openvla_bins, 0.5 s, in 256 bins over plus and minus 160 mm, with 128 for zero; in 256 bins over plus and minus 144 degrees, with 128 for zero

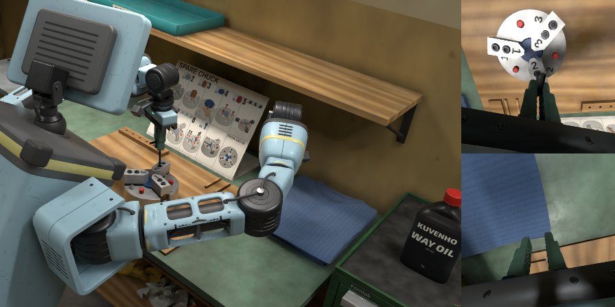R 120 84 1344, -11 86 50, -65 32 -69, 22. L -207 -25 1418, -11 86 50, -55 -47 69, 6. Base. Camera 893, 11 -86 -50

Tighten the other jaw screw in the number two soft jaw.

128 128 128 128 128 128 51 128 127 128 127 132 131 0 128 128 128
